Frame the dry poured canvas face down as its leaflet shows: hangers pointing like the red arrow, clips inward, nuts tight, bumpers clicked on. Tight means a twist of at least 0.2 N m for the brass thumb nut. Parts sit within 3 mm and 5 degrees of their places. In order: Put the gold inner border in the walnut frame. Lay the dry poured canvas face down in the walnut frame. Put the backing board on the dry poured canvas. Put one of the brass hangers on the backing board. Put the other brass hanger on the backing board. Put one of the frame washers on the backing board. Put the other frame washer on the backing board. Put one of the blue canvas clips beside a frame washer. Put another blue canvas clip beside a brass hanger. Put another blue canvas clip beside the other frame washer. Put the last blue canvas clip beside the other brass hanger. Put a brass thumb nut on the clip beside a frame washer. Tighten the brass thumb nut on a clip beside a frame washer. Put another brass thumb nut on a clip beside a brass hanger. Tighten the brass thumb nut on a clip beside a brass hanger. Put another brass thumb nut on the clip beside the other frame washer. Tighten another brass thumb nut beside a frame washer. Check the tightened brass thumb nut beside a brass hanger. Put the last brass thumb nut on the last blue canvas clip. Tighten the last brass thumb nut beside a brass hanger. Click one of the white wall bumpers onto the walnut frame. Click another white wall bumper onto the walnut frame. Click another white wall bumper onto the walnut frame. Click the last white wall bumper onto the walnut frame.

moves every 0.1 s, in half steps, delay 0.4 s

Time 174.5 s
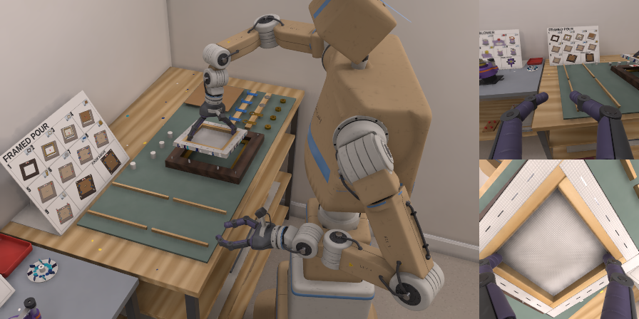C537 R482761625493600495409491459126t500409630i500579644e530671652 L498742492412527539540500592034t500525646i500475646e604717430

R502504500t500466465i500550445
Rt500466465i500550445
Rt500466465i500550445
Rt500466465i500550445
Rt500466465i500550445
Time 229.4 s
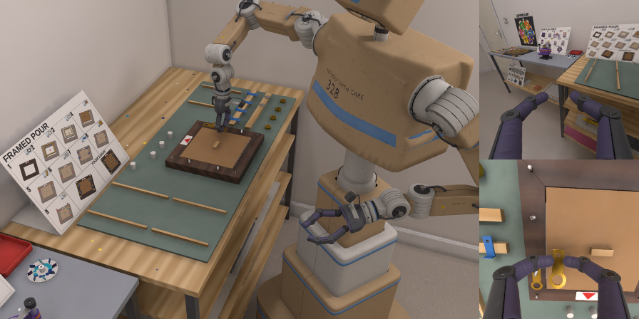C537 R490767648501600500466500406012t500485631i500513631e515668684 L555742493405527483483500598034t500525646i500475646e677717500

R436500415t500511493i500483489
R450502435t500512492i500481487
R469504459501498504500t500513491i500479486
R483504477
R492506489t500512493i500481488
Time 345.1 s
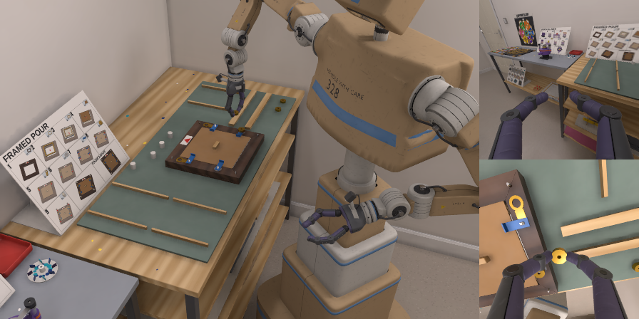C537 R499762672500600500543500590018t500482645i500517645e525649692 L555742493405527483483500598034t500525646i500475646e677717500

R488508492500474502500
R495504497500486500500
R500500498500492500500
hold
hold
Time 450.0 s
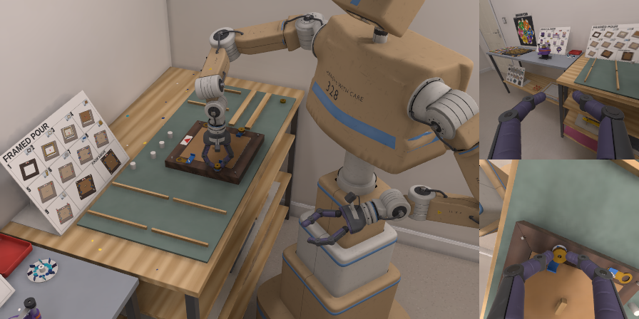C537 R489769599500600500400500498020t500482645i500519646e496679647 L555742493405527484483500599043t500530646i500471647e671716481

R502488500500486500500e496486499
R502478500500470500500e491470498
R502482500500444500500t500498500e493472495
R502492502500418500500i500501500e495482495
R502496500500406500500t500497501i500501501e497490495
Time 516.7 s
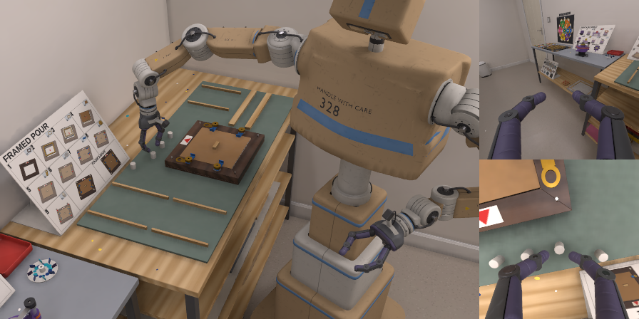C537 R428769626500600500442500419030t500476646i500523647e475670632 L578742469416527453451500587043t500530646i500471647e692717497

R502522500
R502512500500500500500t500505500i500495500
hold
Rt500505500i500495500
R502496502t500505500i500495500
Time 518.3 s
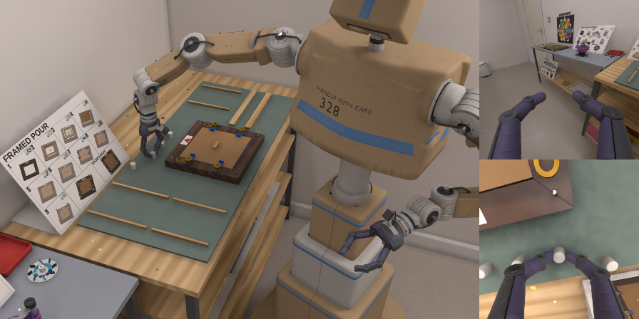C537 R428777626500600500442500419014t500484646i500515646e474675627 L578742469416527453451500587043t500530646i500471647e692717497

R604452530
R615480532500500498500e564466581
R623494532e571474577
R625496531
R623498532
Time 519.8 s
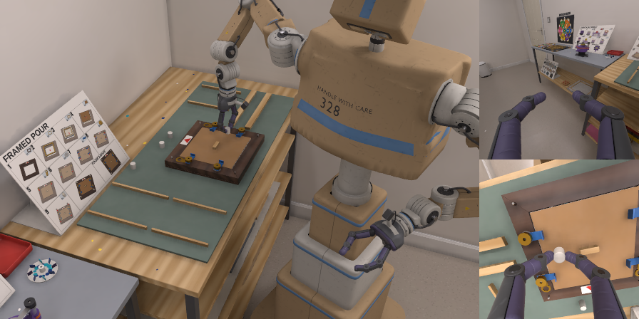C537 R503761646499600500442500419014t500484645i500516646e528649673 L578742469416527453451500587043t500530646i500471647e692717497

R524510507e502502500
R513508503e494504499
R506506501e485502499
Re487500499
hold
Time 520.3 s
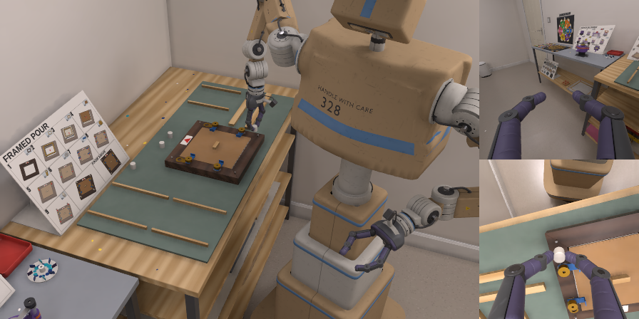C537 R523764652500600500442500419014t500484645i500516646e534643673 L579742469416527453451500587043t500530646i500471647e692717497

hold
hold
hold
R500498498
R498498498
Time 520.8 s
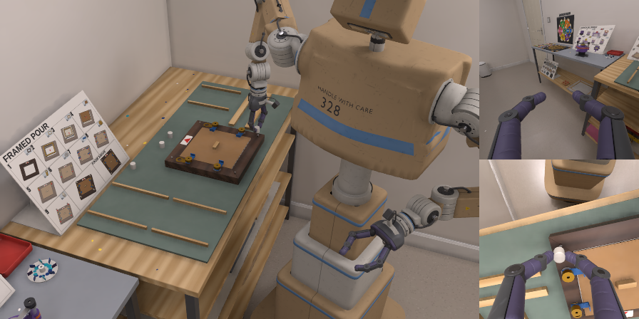C537 R524765652500600500442500419014t500484645i500516646e532643673 L579742469416527453451500587043t500530646i500471647e692717497

R498498498
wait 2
R502500498
R505502495
R507504493i500487495e511512504
R508504490e515512505
R507504493e511510504
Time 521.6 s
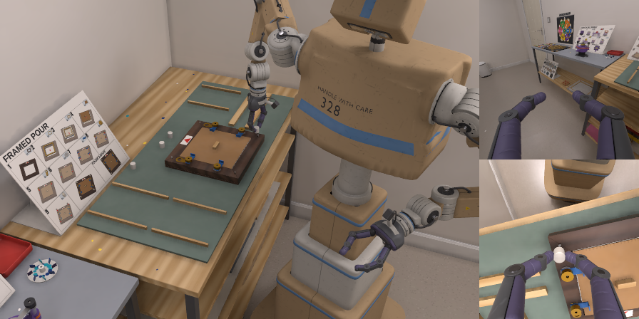C537 R523765652500600500442500419014t500484645i500516646e532643673 L579742469416527453451500587043t500530646i500471647e692717497

R503502495e509508502
R500502498e509508502
Re504508501
R500500500
R500502500e509508502
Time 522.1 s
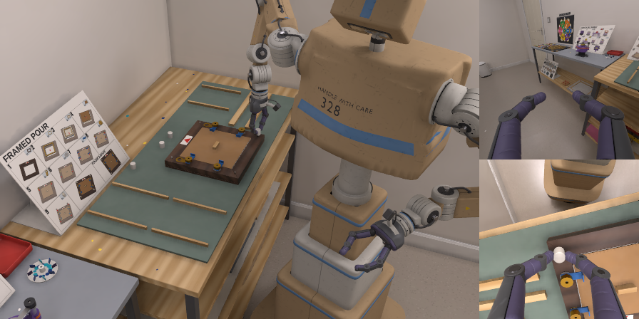C537 R525767650500600500442500419014t500484645i500516646e535646674 L579742469416527453451500587043t500530646i500471647e692717497

R500504500e515510503
R502504498e517514503
R500504498e511512502
Re504506501
R500498498
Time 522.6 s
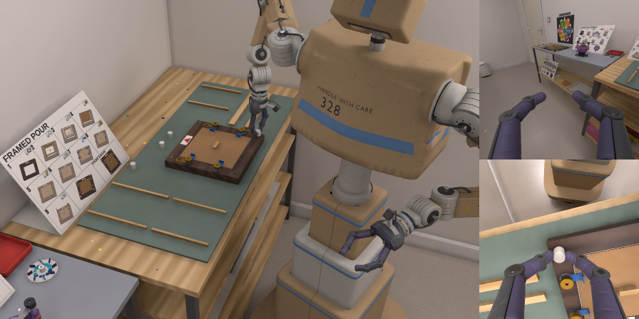C537 R525768650500600500442500419014t500484645i500516646e536648674 L579742469416527453451500587043t500530646i500471647e692717497

hold
hold
Rt500513495i500478490
Rt500521490i500468482
R500502498t500522489i500467481e511508502
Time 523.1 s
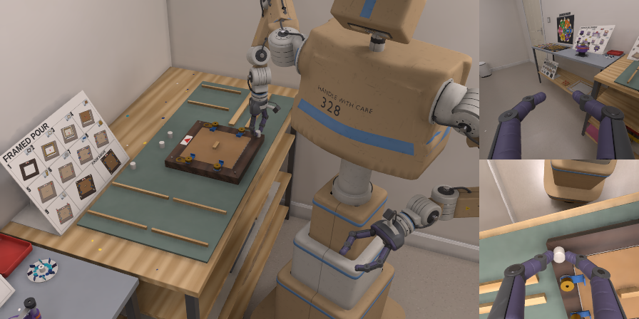C537 R525769650500600500442500419014t500484645i500515646e539650675 L579742469416527453451500587043t500530646i500471647e692717497

R500506498e517516503
R500508500i500468482e519520502
R500512500t500522490e517518503
Re506518501
R498510500
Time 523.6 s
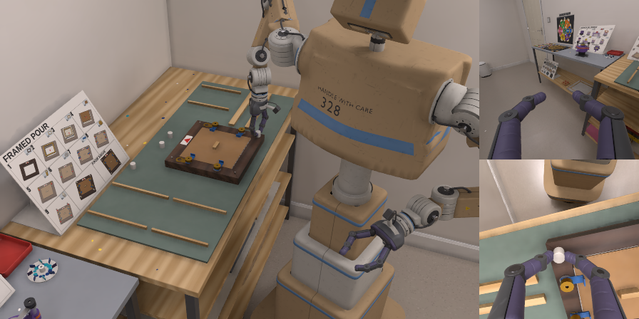C537 R525769650500600500442500419013t500485645i500514646e540650675 L579742469416527453451500587043t500530646i500471647e692717497

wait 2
R498504500
R498498500
R498496500e485492499
R498496500e479492498
Re485492499
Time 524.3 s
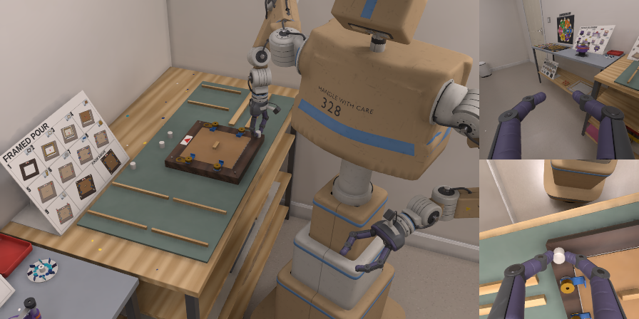C537 R525770650500600500442500419012t500485645i500514645e543652675 L579742469416527453451500587043t500530646i500471647e692717497

hold
hold
hold
Rt500512495i500483493
Rt500499500i500499500
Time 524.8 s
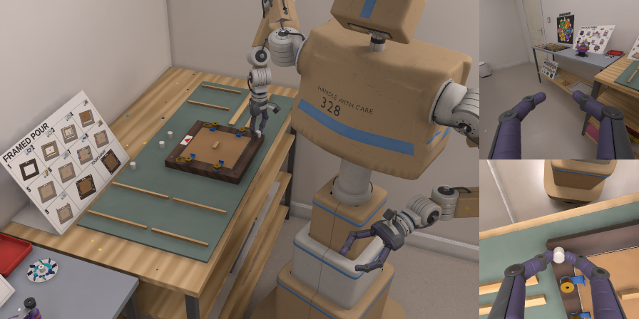C537 R525769650500600500442500419013t500485645i500514646e540651675 L579742469416527453451500587043t500530646i500471647e692717497

Rt500498500i500502500
Rt500496500i500504500
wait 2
R502498498t500499500i500502500
Rt500499500i500502500
R502496498t500498500i500503500
R500492498e489492498
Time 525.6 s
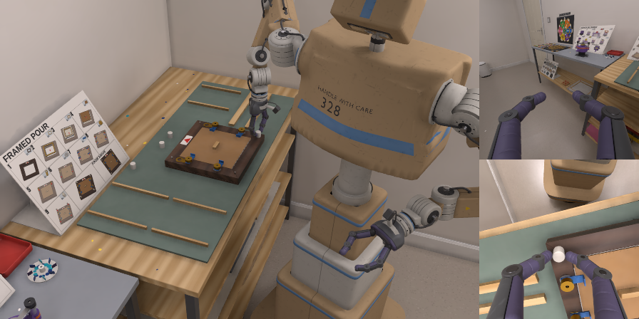C537 R525769651500600500442500419022t500480646i500519646e540650675 L579742469416527453451500587043t500530646i500471647e692717497

R500482500t500498500i500503500e483478495
R500472500e476462493
R489470498t500498500e467462490
R466476495e459474490
R437484493e442488487
R404492491e425500485
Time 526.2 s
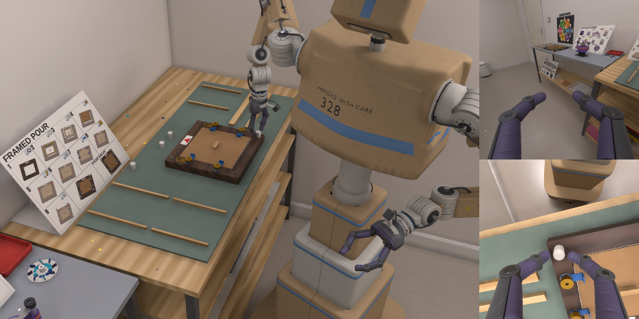C537 R525767651500600500442500419028t500478646i500522646e538648674 L579742469416527453451500587043t500530646i500471647e692717497

R385498489
R379500488
R381498488
R381496488
R383498487
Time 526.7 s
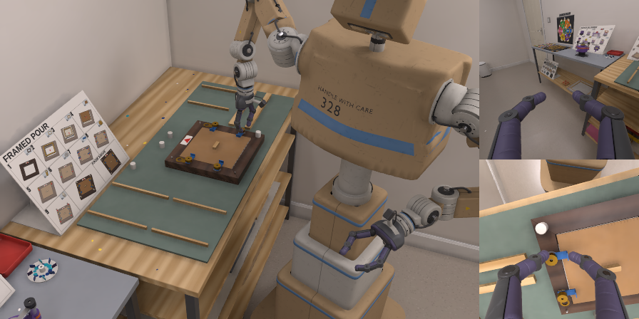C537 R505763649500600500442500419030t500476646i500523646e520643670 L579742469416527453451500587043t500530646i500471647e692717497

R381498488
R381498490
R383496489
R383498489
R381500490
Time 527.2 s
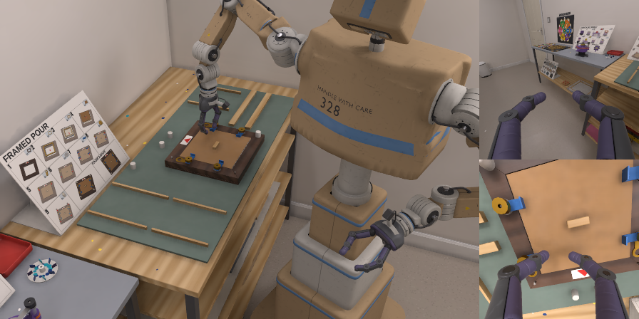C537 R476763646501600500442500419030t500476646i500523646e505648665 L579742469416527453451500587043t500530646i500471647e692717497

R394506489
R421514492502498502500
R450520496
R476520501
R491514504
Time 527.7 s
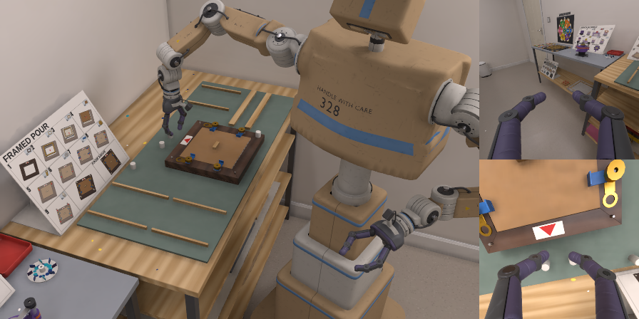C537 R442764643501600499441500419030t500476646i500523646e485661649 L578742469416527453451500587043t500530646i500471647e692717497

R498508502
hold
hold
hold
hold
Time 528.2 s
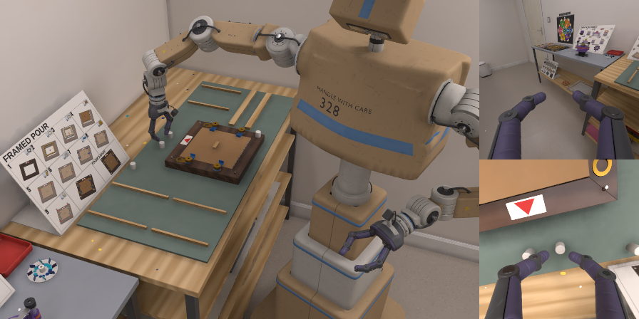C537 R434769643501600500442500418030t500476646i500523646e480668642 L578742469416527453451500587043t500530646i500471647e692717497

hold
R505496503
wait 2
R504496499
hold
R502498500
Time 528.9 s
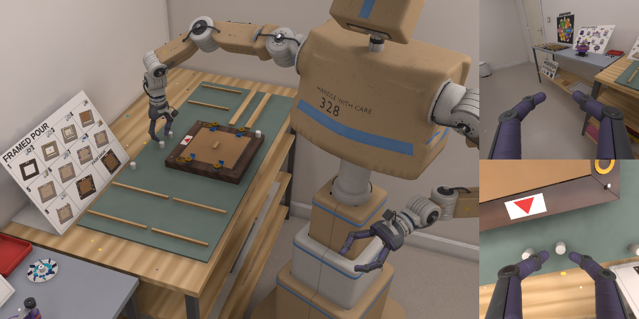C537 R434769643500600500442500418030t500476646i500523646e480668642 L578742469416527453451500587043t500530646i500471647e692717497

R502506498
R499514496
R499522496
R500528498
R500522500
R502514502
hold
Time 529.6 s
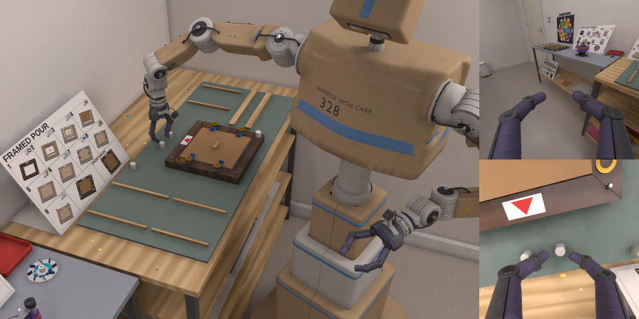C537 R434772642500600500442500418030t500476646i500523646e479670640 L578742469416527453451500587043t500530646i500471647e692717497

hold
hold
Rt500504500i500496500
hold
Rt500504500i500496500
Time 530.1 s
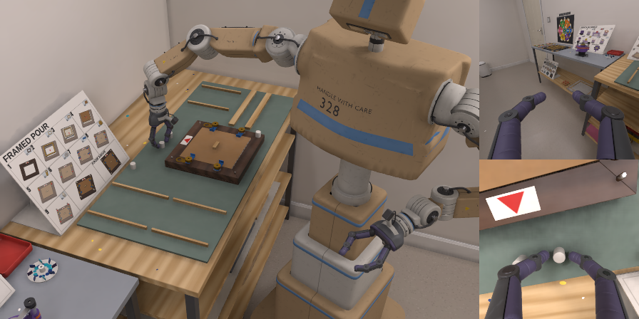C537 R434777642500600500442500418030t500476646i500523646e478673638 L578742469416527453451500587043t500530646i500471647e692717497

Rt500504500i500496500
Rt500504500i500496500
Rt500504500i500496500
Rt500504500i500496500
Rt500501499i500498499
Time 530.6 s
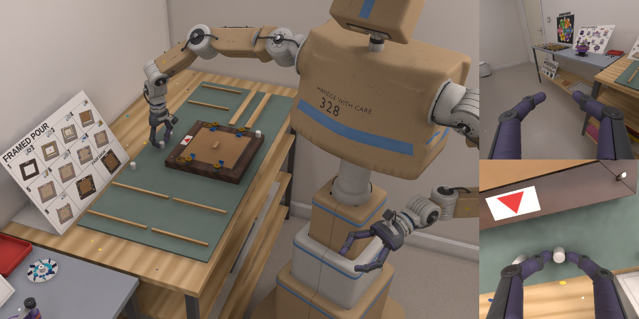C537 R434777642500600500442500418022t500480646i500519646e478673638 L578742469416527453451500587043t500530646i500471647e692717497

Rt500504498i500493497
Rt500507497i500488495
R502492500t500508497
R504472497
R507448493
R515430472
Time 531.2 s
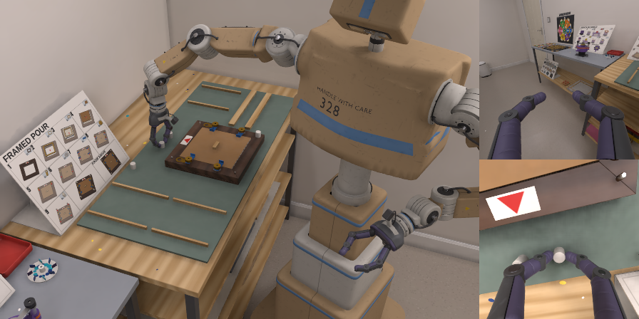C537 R434777642500600500442500418016t500483645i500516646e478673638 L578742469416527453451500587043t500530646i500471647e692717497

R526430446
R534452419
R538478406
R534498417
R526506437
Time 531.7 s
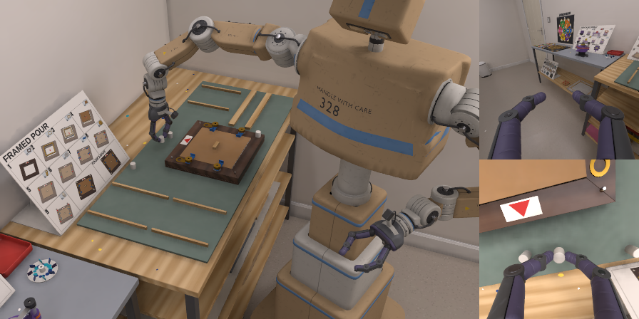C537 R435768640500600500442500418015t500484645i500515646e480667643 L578742469416527453451500587043t500530646i500471647e692717497

R519512461
R512512479
R507508493
R504504497
hold
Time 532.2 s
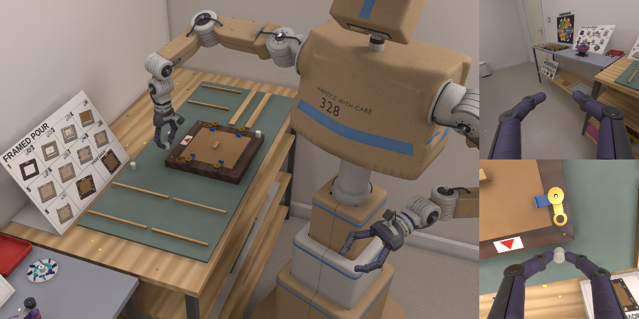C537 R443763619500600501442500418014t500484645i500515646e481664644 L578743469416527453451500587043t500530646i500471647e692717497

hold
hold
R506498499
R510498498
R511500496
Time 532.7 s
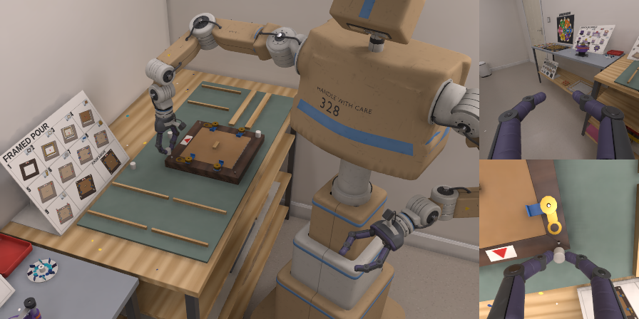C537 R444766616500600500442500418014t500484645i500515646e480666642 L578742469416527453451500587043t500530646i500471647e692717497

R511500494
R511500494
R511500496
R511500496
R505500497
R502500500
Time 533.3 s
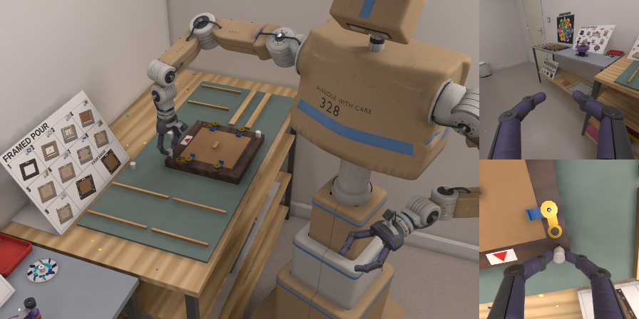C537 R446766615500600500442500418014t500484645i500515646e480666643 L578742469416527453451500587043t500530646i500471647e692717497

R502502502
R502502502
R502500500
R502500500
R502504500
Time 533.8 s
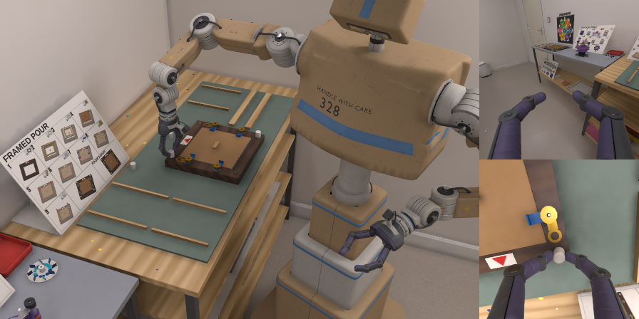C537 R447767615500600500442500418014t500484645i500515646e480666643 L578742469416527453451500587043t500530646i500471647e692717497

R504504501
hold
hold
R502496500
Rt500513495i500481492
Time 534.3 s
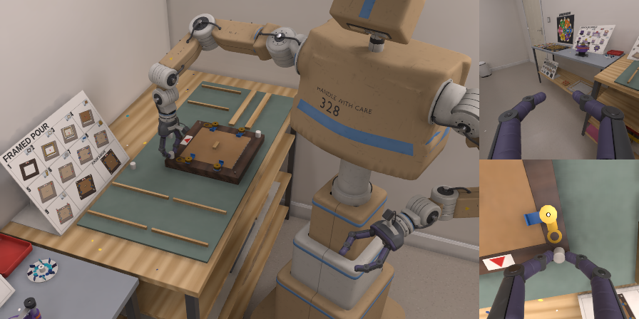C537 R447769615501600500442501418014t500484645i500515646e480666642 L578742469416527453451500587043t500530646i500471647e692717497

R502500500t500521490i500470485
R502506500t500522489i500469483
R502508500
R502510502
R502510502t500521490
hold
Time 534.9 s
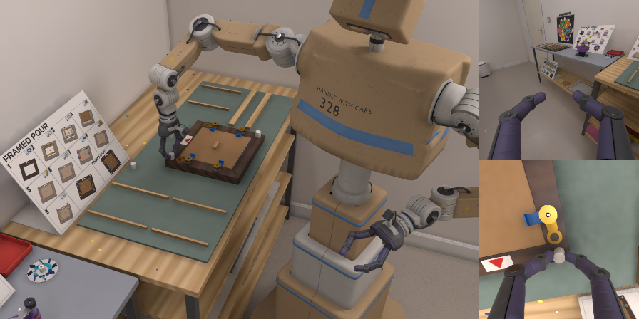C537 R447770615500600500442500418013t500485645i500515645e480667642 L578742469416527453451500587043t500530646i500471647e692717497

hold
hold
R502502500
R502498500
R500496502
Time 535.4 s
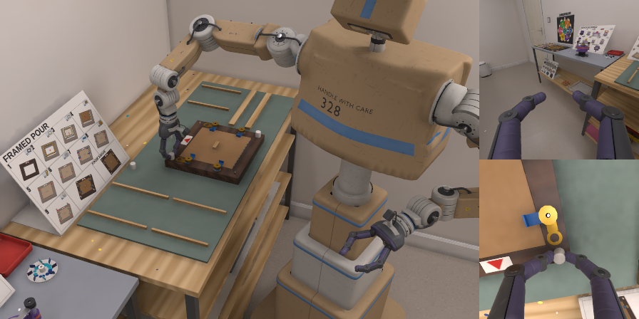C537 R447770615500600500442500418012t500485644i500515645e480667642 L579743469416527453451500587043t500530646i500471647e692717497

R502494502
hold
R502494500
hold
hold
R502496502t500511495i500484493
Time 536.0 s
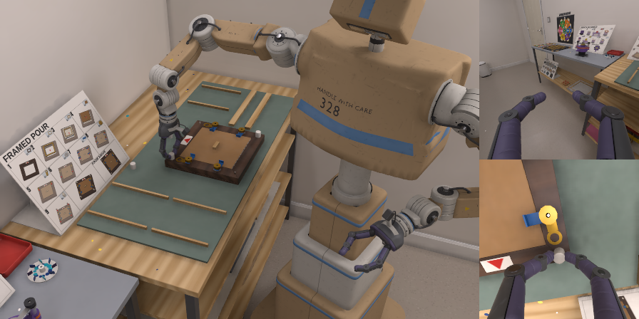C537 R447770615501600500442500418013t500485645i500514645e480667642 L578742469416527453451500587043t500530646i500471647e692717497

Rt500501500i500499500
R502492502t500498500i500502500
R502488500t500499500i500501500
R502476500t500498499i500501499
R502464500t500496500i500503500
R502456502
R504456499t500496501i500504501
R502470502i500503501
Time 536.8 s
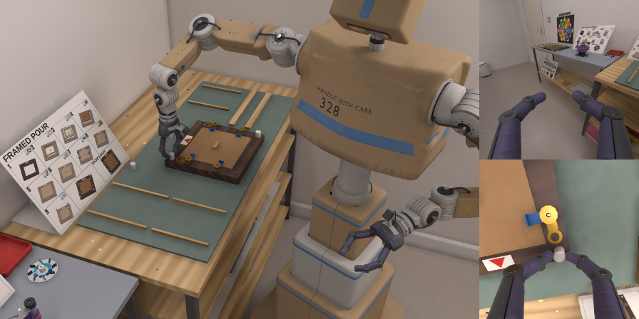C537 R447767615500600500442500418018t500483645i500517646e480666643 L578742469416527453451500587043t500530646i500471647e692717497

R502488500500500500500t500498501i500503501
R502496500
Rt500499500
B500500501
B498497510
